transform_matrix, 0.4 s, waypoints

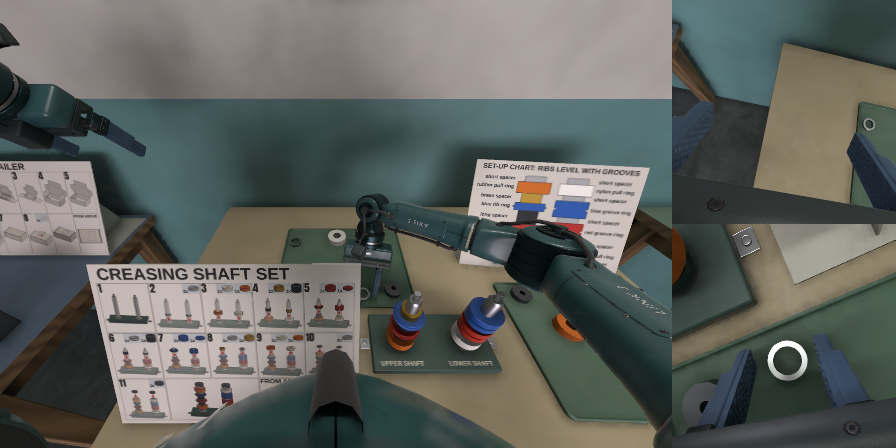R 436 -69 861, -42 7 -91, 18 98 -1, 48. L 502 409 1197, 61 0 -79, 0 -100 0, 110. Base. Head 0 41. Camera 114 0 1362, 75 0 -66, 0 -100 0
right matrix: -0.891 0.184 -0.416 0.436 0.170 0.983 0.069 -0.069 0.422 -0.009 -0.907 0.861; gripper: 0.048
left matrix: 0.789 -0.003 0.615 0.502 -0.004 -1.000 0.000 0.409 0.615 -0.003 -0.789 1.197; gripper: 0.110
base: 0.000 0.000 0.000
head: -0.001 0.722

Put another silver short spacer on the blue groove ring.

right matrix: -0.892 0.185 -0.413 0.436 0.168 0.983 0.079 -0.069 0.420 0.001 -0.907 0.841
left matrix: 0.790 -0.008 0.614 0.501 -0.010 -1.000 0.000 0.409 0.614 -0.006 -0.790 1.197
